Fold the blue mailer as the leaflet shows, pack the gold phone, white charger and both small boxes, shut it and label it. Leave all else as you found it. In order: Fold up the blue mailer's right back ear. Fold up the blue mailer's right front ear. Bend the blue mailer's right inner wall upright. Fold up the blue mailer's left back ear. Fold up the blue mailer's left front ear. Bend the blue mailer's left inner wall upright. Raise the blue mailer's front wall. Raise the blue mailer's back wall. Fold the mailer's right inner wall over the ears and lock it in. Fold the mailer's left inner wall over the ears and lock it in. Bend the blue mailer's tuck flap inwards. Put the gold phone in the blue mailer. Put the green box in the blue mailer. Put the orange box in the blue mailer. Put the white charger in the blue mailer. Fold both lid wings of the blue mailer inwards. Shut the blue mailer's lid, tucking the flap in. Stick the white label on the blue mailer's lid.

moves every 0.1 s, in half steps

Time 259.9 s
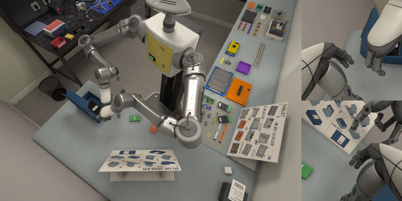C560 R434723362500600499508499400076t511505634i526597636m507597635r489543572e386681463 L438706335500600500599500515080t511498634i526401635m507401635r489457571e539641293

R577574489
R580574489
R581572490
R583572491
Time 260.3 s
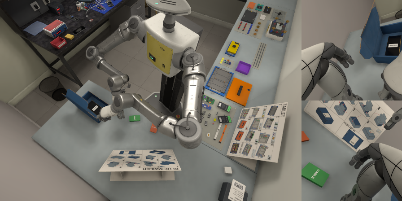C560 R450739359500600499508499400076t511505634i526597636m507597635r489543572e396698456 L438706335500600500599500515080t511498634i526401635m507401635r489457571e539641293

R582570493
R575564495
R562552498e542542482
R543534500e527524488
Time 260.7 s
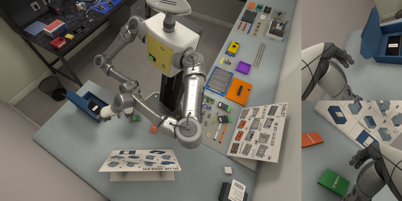C560 R464751358500600500508500400076t511505634i526597636m507597635r489543572e406710451 L438706335500600500599500515080t511498634i526401635m507401635r489457571e539641293

R520514503500498500500e511510496
Re502502501
hold
R499498502
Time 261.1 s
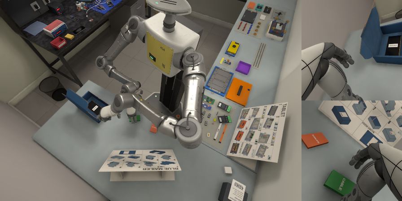C560 R468754358500600500509500400076t511505634i526597636m507597635r489543572e408712450 L438706335500600500599500515080t511498634i526401635m507401635r489457571e539641293

hold
L500498503
R500498500 L499500504
hold
R500498500
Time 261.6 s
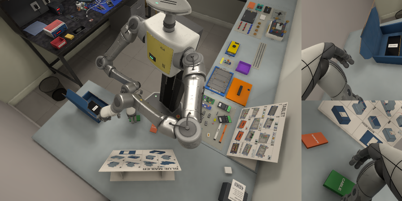C560 R467754357500600500509500400076t511505634i526597636m507597635r489543572e408712450 L438706335500600500599500515080t511498634i526401635m507401635r489457571e538641293

hold
hold
R502516504498502499500i500499500m500498500
R503536505t500503500i500496500m500495500
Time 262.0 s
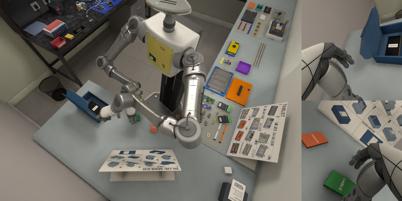C560 R468756357501600499508499400075t511505634i526597636m507596635r489543572e408712451 L438707335500600500599500515080t511498634i526401635m507401635r489457571e538641293

R503544505
R502538504499500502500i500496500m500496500
R500530503t500503500i500497500
R502524501
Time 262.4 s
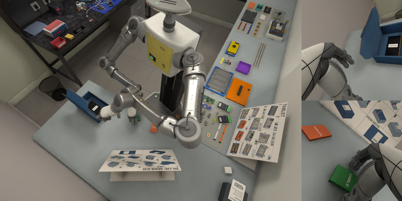C560 R468764358500600499508499400067t512508634i526592636m507592635r489543572e411716454 L438706335500600500599500515080t511498634i526401635m507401635r489457571e538641293

R502514501t501503500m500499500
Rt500502500i500498500m500498500
Rt500510499i500494499m500494499r500500497
Rt500501500i500499500m501500500r500500499
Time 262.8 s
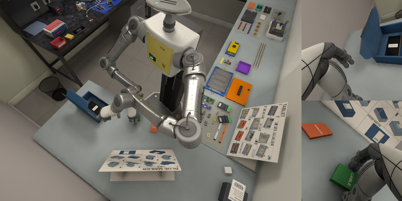C560 R468765358500600499508499400057t513515634i526587635m507588635r489543570e412717454 L438706335500600500599500515080t511498634i526401635m507401635r489457571e538641293

Ri500499500m500499500r500500501
Rt500499500i500497500m500497500
Rt501504500i500495500m500495500r500500501
Ri500495500m500495500
Rt501505500i500495500m500496500
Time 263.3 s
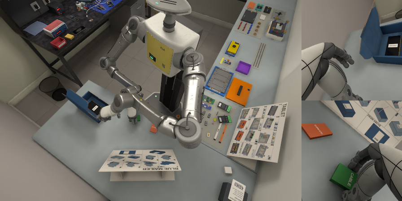C560 R468765358500600499508499400053t513515634i526584635m507585635r489543572e412717454 L438706335500600500599500515080t511498634i526401635m507401635r489457571e538641293

Rt501504500i500495500m500495500
Rt501504500i500495500m500496500
Rt501504500i500495500m500496500
Rt500499500i500500501m500496500
Rt500502500i500499500m500500501
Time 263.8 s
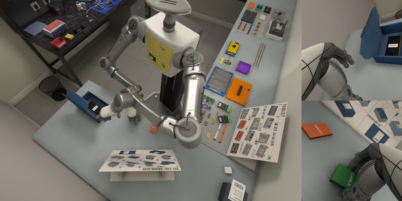C560 R468765358500600499508499400044t513518634i526579636m507578635r489543572e412717454 L438706335500600500599500515080t511498634i526401635m507401635r489457571e538641293

Rt501507499i500498499m500499499r500500499
Rt501511499i499495499m500498499r500500497
Rt501510499m500497499r500500497
Rt501509499i499494499m500495499r500500497
R500496503t500508499r500500497
